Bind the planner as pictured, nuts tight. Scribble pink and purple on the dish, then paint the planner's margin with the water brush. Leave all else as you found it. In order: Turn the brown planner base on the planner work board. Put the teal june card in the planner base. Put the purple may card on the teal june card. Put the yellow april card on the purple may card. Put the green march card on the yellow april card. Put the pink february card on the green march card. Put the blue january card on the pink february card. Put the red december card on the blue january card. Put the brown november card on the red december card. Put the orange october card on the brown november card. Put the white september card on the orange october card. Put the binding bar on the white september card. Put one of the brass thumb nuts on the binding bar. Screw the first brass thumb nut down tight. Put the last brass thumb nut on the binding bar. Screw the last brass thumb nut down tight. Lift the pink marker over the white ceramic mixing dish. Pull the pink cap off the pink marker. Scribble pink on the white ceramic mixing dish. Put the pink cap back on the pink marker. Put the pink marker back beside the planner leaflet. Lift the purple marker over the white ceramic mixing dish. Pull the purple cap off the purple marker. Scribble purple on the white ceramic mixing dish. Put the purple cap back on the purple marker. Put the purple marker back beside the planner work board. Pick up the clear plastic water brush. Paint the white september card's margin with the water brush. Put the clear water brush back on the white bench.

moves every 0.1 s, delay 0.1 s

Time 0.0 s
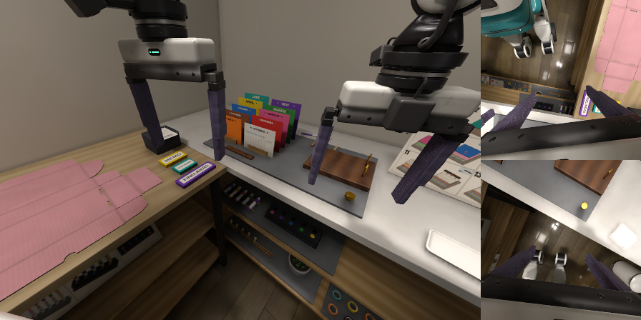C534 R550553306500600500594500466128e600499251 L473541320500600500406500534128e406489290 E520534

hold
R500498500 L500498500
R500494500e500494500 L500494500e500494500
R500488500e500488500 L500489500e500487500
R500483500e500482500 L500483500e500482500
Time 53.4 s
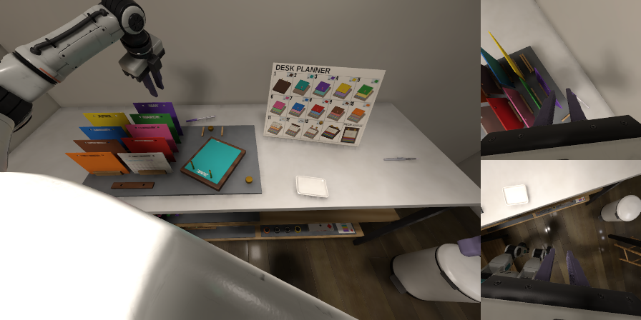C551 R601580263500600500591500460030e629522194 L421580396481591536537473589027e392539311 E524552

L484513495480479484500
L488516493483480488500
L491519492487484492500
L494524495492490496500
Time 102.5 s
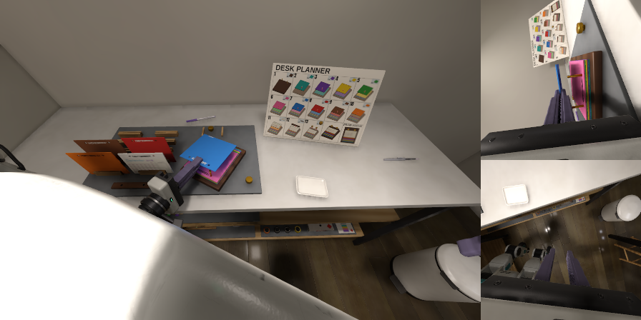C551 R601580263500600500591500460030e629523194 L465611338547509588497600491002e379555292 E524552

hold
hold
hold
hold
hold
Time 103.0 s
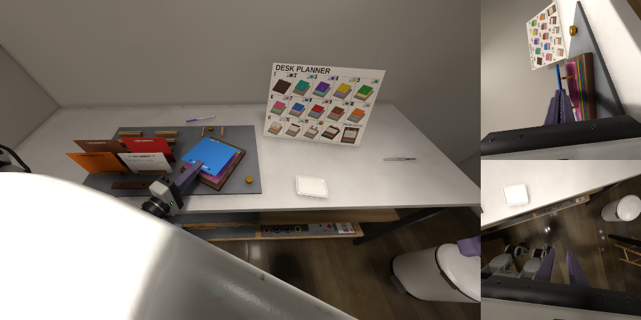C551 R601580263500600500591500460030e629523194 L465613338548509587496600492002e380556292 E524552

hold
L500501501
L501502501
L501503500
L500504500
L500505500
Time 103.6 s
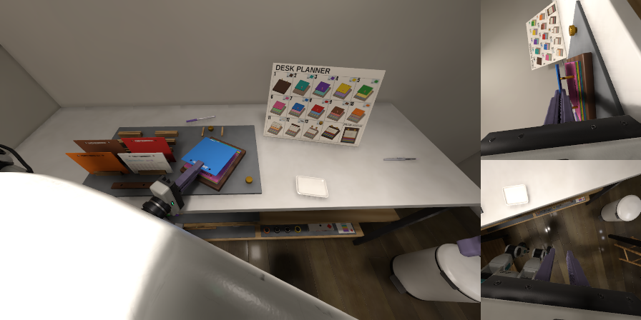C551 R601580263500600500591500460030e629523194 L465614338548509587496600492002e380557292 E524552

L500504500
L500502500
L500501500
hold
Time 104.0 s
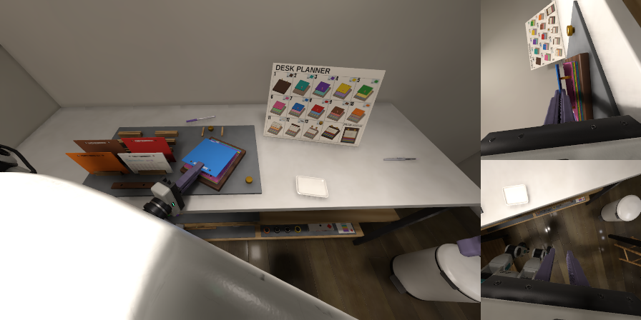C551 R601580263500600500591500460030e629522194 L465616338548509587496600492002e380557292 E524552

hold
L500506499
L500510499
L500507500
hold
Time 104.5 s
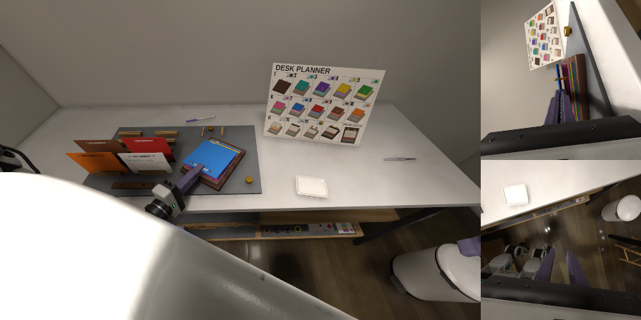C551 R601580263500600500591500460030e629523194 L465618338548509587496600492002e382559293 E524552

hold
hold
L500500500500500500511
hold
hold
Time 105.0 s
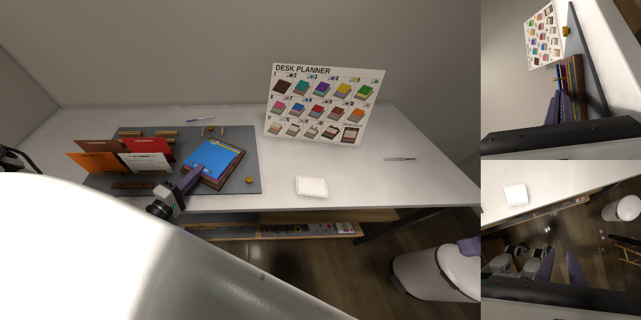C551 R601580263500600500591500460030e629523194 L465619338548509587495600492002e382559293 E524552

hold
L497499493
L490498481
L484491478499498497500
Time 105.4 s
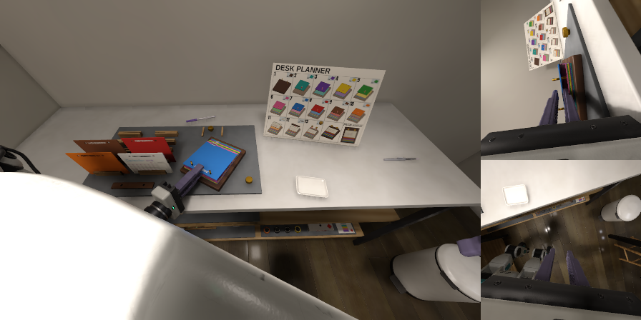C551 R601580263500600500591500460030e629523194 L464618335548509587496600492013e381559292 E524552

L482479485498495493500
L481468501497490487514
L479464519495484480500
L479467533495481475500
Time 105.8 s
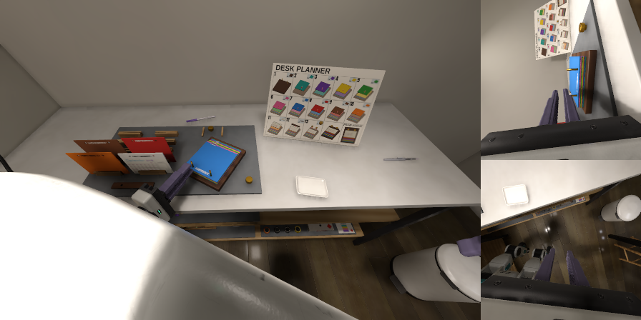C551 R601580263500600500591500460030e629523194 L455606334535506593517598487013e377552289 E524552

L481474543495480473500
L482481547495479472500
L483486547494479472500e510503514
L484490544493481472500
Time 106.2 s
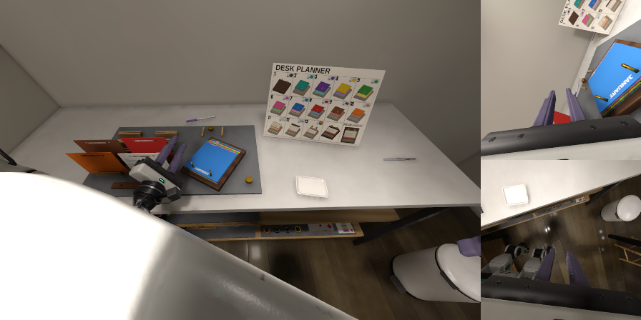C551 R601580263500600500591500460030e629522194 L446596354507505600559580492027e379552293 E524552

L485492539491482471500
L485494533489483471500
L485495526489484471500
L484495519488484471500
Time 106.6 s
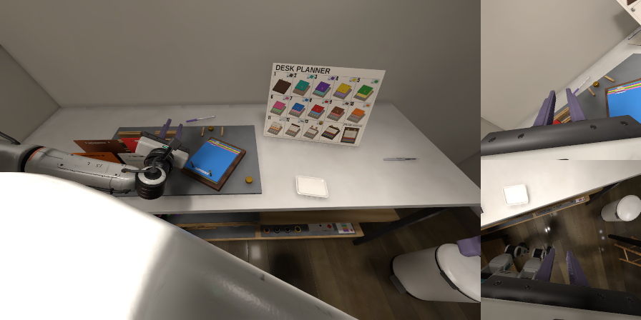C551 R601580263500600500591500460030e629523194 L440594368488519597586550500027e380550295 E524552

L485494514487484472500
L484494508488482474500
L483495503488479476500
L482495499488477477500
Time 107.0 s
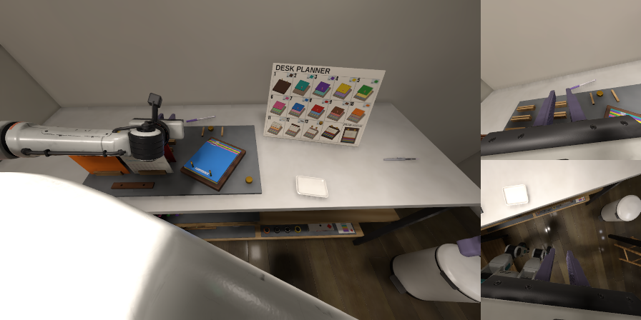C551 R601580263500600500591500460030e629523194 L433591373476544587597512520027e379544295 E524552

L483495495488476478500
L484496491487475478500
L485497488486475478500
L485498486485476478500
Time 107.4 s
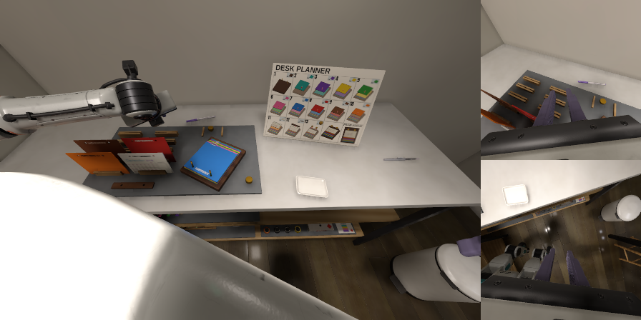C551 R601580263500600500591500460030e629523194 L425588370467572562579485559027e379540296 E524552

L486500484485476478500
L487502483484475479500
L488503482484474479500
L490506482484473479500
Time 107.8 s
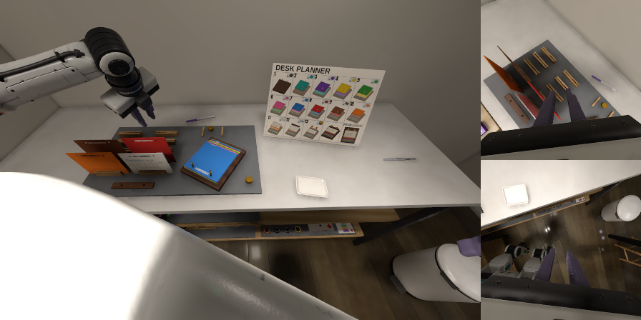C551 R601580263500600500591500460030e629523194 L420589363475590535549481585027e378538295 E524552

L491510481483473481500
L493515482485475483500
L495520485488479487500
L496524490492485492500
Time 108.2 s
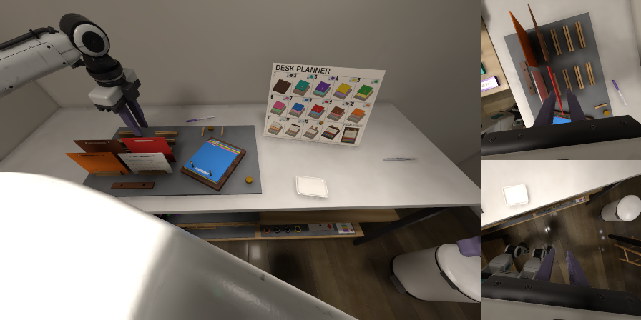C551 R601580263500600500591500460030e629523194 L416595355496600504504496600027e375536291 E524552

L498527495496493496500
L500521499
L500510500500500500500
hold
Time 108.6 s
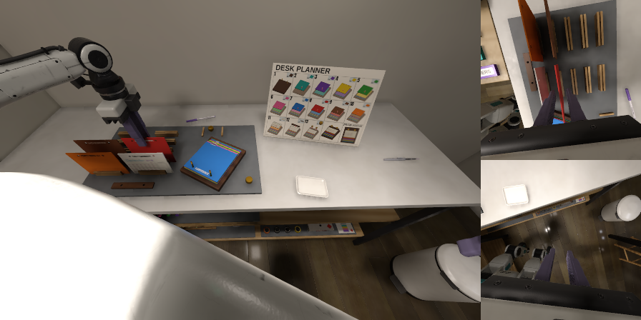C551 R601580263500600500591500460030e629523194 L416604354500600500498500600027e375536290 E524552

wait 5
L500500500500500500473
hold
hold
hold
hold
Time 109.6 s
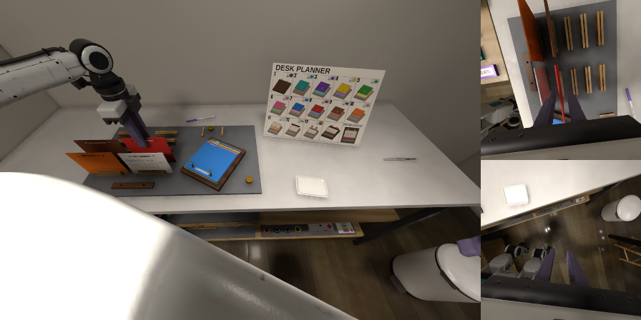C551 R601580263500600500591500460030e629523194 L415604354500600500498500600011e375536290 E524552

hold
hold
hold
L500494500
L500484500
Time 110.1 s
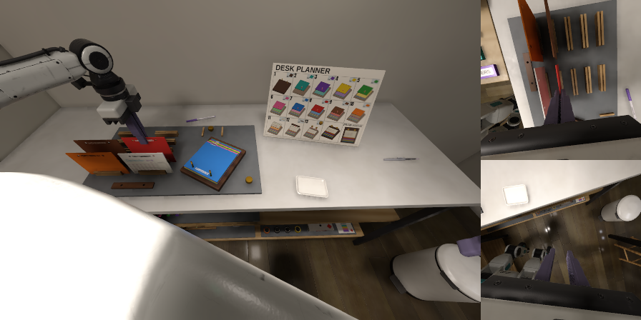C551 R601580263500600500591500460030e629523194 L415603354500600500498500600002e375536290 E524552

L500477501501501501500
L501475504502503502500
L502476510505509507500
L503479517509517514500
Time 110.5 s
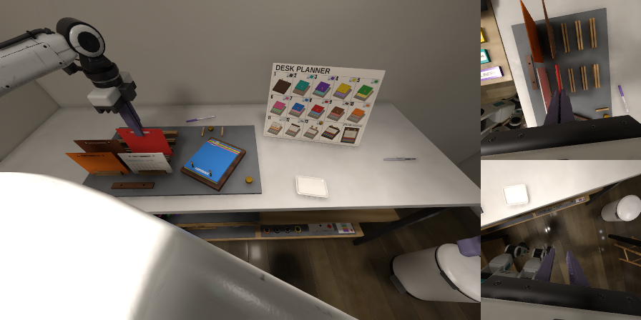C551 R601580263500600500591500460030e629523194 L416592356495600504505496600002e376536292 E524552

L504483522512523519500e510505516
L507487523515525521500
L510491521516526522500
L512495518515527523500
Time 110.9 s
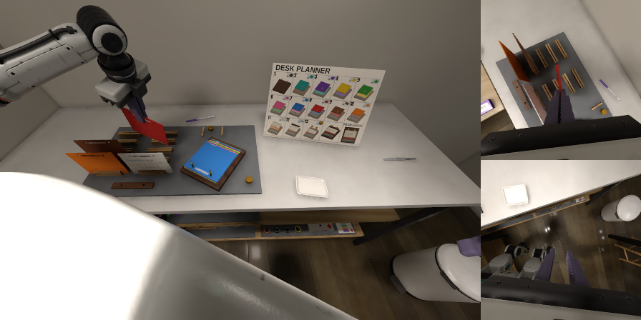C551 R601580263500600500591500460030e629522194 L419586365471590531544483588002e380539298 E524552

L514498515514527523500
L516501513514526523500
L518503511513527523500
L521505508512528523500
